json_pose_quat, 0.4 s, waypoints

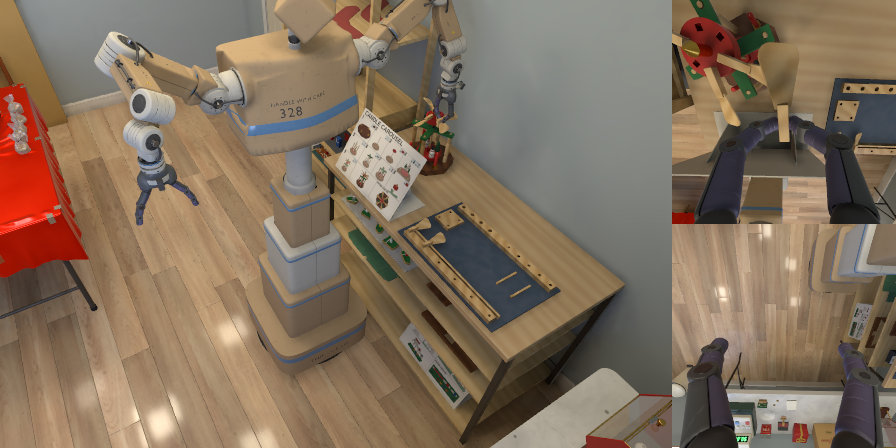R 287 -521 525, 0 0 -100, 0 100 0, 126, tips 0 -74 146, 0 74 147. L 77 608 326, -1 2 -100, 100 8 0, 6, tips 0 11 146, 0 -11 146. Base. Camera 1283 -609 1417, -59 36 -72, 50 86 2
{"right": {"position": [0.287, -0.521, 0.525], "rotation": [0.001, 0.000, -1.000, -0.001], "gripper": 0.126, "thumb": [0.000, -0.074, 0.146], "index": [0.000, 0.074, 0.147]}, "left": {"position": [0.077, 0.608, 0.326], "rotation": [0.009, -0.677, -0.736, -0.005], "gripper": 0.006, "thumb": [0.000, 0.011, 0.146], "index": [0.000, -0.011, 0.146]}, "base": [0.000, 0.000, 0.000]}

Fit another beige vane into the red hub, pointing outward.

{"right": {"position": [0.287, -0.520, 0.525], "rotation": [0.002, 0.000, -1.000, 0.000]}, "left": {"position": [-0.037, 0.719, 0.319], "rotation": [0.018, -0.650, -0.760, -0.010], "gripper": 0.000, "thumb": [0.000, -0.005, 0.138], "index": [0.000, 0.011, 0.135]}}
